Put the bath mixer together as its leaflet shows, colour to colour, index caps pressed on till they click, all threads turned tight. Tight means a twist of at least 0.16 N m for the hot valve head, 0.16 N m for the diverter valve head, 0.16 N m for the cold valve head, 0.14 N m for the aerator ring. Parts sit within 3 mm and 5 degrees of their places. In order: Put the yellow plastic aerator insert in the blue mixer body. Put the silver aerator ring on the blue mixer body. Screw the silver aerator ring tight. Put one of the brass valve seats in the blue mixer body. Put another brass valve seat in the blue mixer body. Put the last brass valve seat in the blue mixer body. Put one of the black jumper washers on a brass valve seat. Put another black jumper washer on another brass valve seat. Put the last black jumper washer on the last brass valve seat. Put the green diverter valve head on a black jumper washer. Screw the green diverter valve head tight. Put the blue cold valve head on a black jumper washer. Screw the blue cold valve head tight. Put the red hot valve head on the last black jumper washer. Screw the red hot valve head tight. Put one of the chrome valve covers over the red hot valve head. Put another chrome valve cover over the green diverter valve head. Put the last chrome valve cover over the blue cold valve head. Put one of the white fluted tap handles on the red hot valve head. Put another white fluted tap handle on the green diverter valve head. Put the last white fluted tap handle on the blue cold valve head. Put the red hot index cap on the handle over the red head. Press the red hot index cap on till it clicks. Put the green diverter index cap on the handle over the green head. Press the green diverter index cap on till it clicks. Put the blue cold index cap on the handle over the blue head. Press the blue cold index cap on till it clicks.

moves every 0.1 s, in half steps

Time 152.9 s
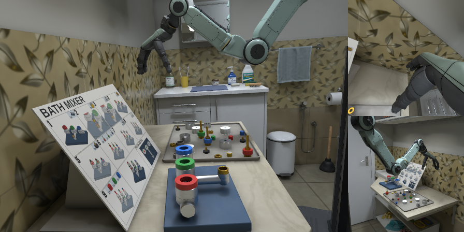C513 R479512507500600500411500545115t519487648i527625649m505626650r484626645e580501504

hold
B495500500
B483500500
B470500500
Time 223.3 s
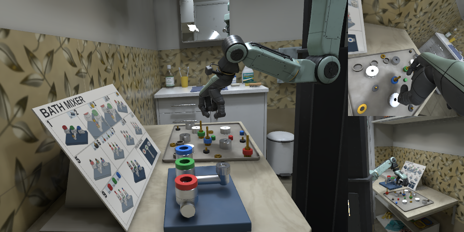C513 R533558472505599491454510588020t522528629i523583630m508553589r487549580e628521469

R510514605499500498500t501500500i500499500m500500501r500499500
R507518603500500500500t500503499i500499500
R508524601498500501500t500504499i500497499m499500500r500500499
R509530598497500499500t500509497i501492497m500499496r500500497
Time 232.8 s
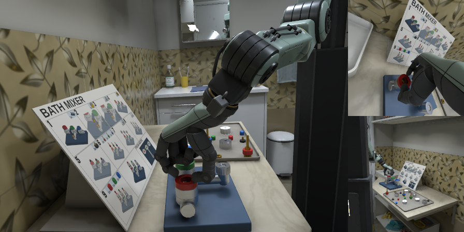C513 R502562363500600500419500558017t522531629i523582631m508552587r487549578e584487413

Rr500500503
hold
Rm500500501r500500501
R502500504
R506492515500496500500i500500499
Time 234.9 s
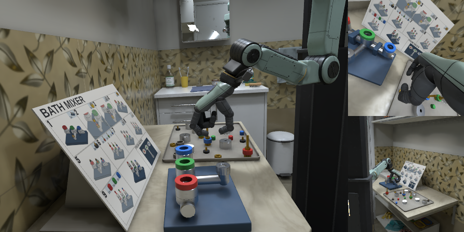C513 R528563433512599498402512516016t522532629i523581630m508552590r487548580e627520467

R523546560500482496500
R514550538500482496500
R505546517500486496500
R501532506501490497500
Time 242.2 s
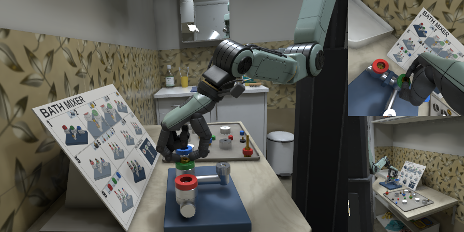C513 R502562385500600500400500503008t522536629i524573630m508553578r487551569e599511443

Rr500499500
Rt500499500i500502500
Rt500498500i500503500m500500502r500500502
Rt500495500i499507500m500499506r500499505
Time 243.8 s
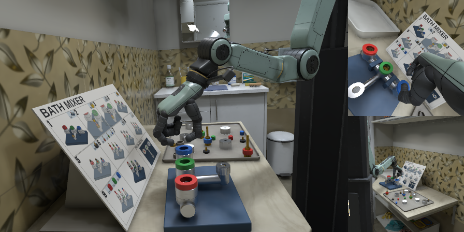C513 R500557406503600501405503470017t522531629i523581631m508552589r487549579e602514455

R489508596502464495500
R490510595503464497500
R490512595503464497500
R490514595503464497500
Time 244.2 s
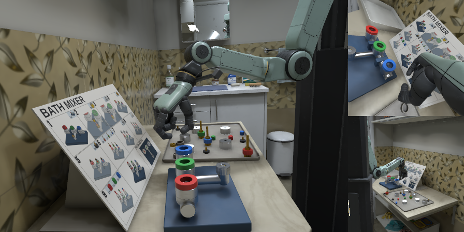C513 R498559427505600503417506445017t522531629i523581631m508552589r487549579e600515464

R490514595503464497500
R490516595505464496500
R490518593505464496500
R490520593505464496500
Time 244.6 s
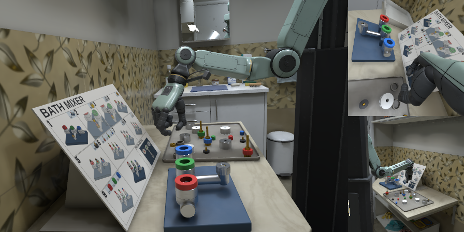C513 R495563449506600507435510424017t522531629i523581631m508552589r487549579e593512471

R489522592504464498500
R490522585504464498500
R493524577506464498500
R493528561506462498500
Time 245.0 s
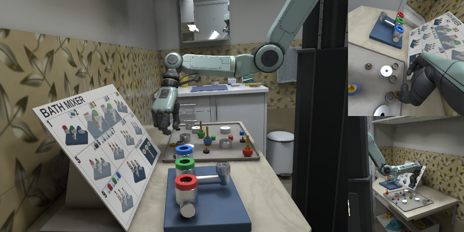C513 R493568468505599512459513410017t522531629i523581631m508552589r487549579e583507478

R495530545504464498500
R498526525504472500500
R499520509504480500500
R501510502
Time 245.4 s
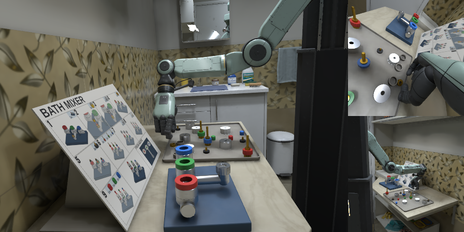C513 R493574475503599515481515403017t522531629i523581631m508552589r487549579e576502482

R500502500
R502500499500500500500
hold
R500500500
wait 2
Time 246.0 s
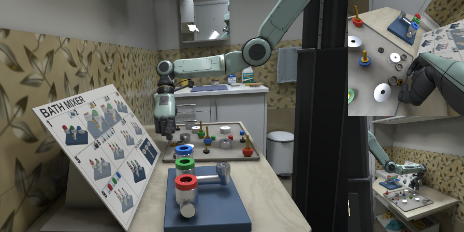C513 R493575475503599515482515403017t522531629i523581631m508552589r487549579e575502482

R500516500500494500500
R500532500500488500500
R500536500
R498532501
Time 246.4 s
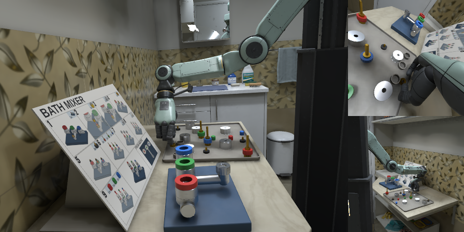C513 R493580475502599515487515402017t522531629i523581631m508552589r487549579e573499482

R500526500
R502518499
hold
hold
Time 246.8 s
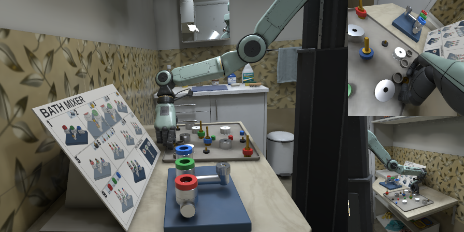C513 R493584475502599515487515402016t522531629i523581630m508552589r487549579e571498482

hold
R500502500t500502500i500499500
Rt500505500i500495500
R500502500
Ri500495500
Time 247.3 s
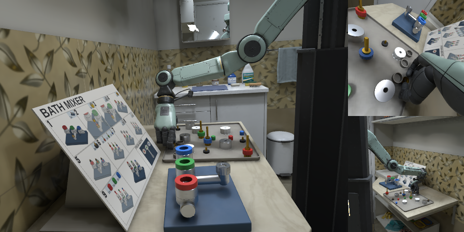C513 R493584475502599515487515402011t522535629i523578630m508552589r487549579e571498482

Rt500502500i500495500
Rt500498500
Rt500496500i500495500
Rt500500499i500499499
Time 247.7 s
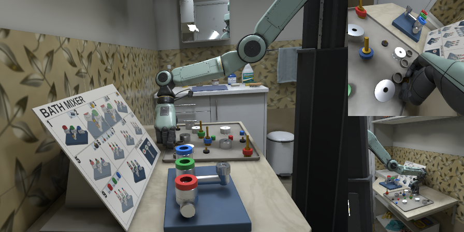C513 R493585475502599515487515402010t522534629i524572630m508552589r487549579e571498482

Rt500504499i500498499m500500496r500500497
Ri500498499r500500496
Rm500500496
Rt501503499i501497499m500500496r500500497
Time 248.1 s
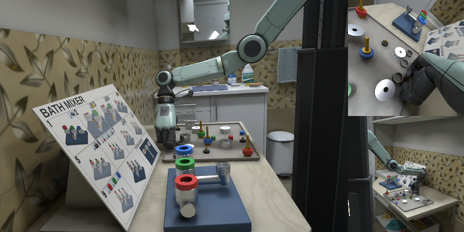C513 R493585475502599515487515402007t522536628i524573630m508553585r487549576e571498482

Rm500500496r500500497
Rm500500496r500500497
Rt500503499m500500496r500501497
hold
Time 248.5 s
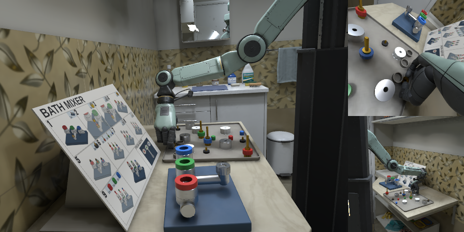C513 R493585475502599515487516402007t522536628i524573630m508553579r487549571e571498482

R501490497
R501476491498500501500m500501499r500501498
R504462472496500502500
R508454451496500500500
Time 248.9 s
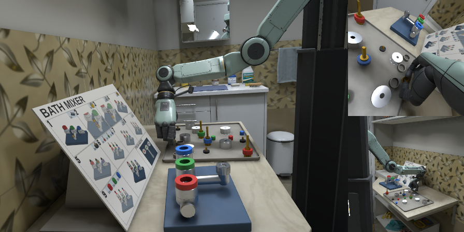C513 R493578470502599514487514402008t522536629i524573630m508554578r487550569e574501481

R509452429496500500500
R511452413496502500500
R512456406494502501500
R513458403494500501500
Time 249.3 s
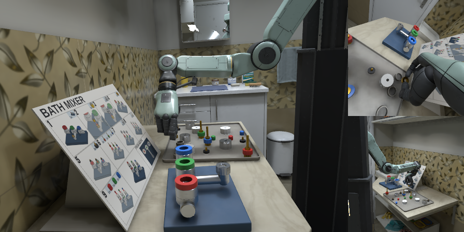C513 R495569454501599511486511402008t522536629i524573630m508554578r487550569e580505474

R514462405494500501500
R513464403494500501500
R513466403494500501500
R512468401494502501500
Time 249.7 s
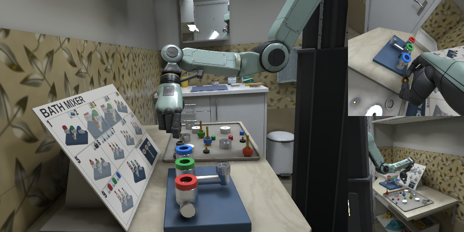C513 R499560429500600506485506401008t522536629i524573630m508554578r487550569e583507466

R513474403493502499500
R512480410494500501500
R508488423494500501500
R508498438494500501500
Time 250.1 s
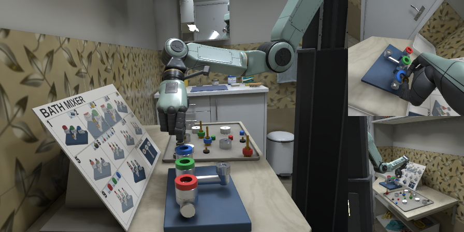C513 R501556410500600502485503401008t522536629i524573630m508554578r487550569e583507460

R506510463
R505516485496502500500
R501512497
R500504500498500501500
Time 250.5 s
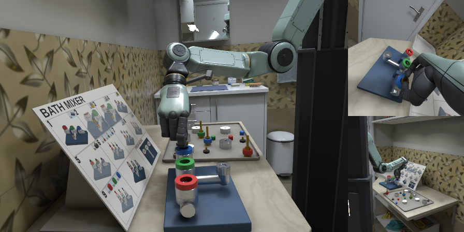C513 R502559406501600500484500401008t522536629i524573630m508554578r487550569e584507458

hold
R500500500
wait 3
R499504498
R497506499
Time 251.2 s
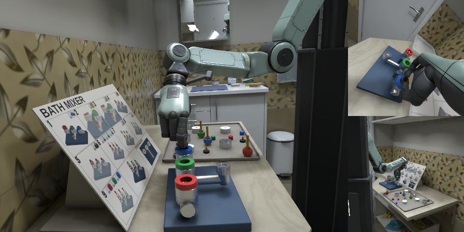C513 R502559406500600500484500401008t522536629i524573630m508554578r487550569e584507458

R499506498
R500506500
R500508500
R500506500
